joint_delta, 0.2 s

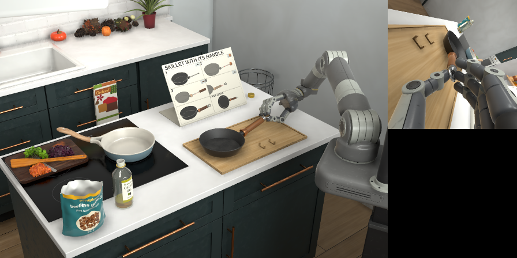R joints 63 72 1 62 -81 -128 117, 505 -372 995, 43 86 -26, 60 -6 80, 7, tips 0 -16 175, 30 14 177, 0 14 177, -30 15 177. Torso joints 844. Base. Camera -103 1642 2099, 38 -78 -49, -90 -44 0

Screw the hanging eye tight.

R506503512495491500745501t500500500i500502500m500500501r500500500
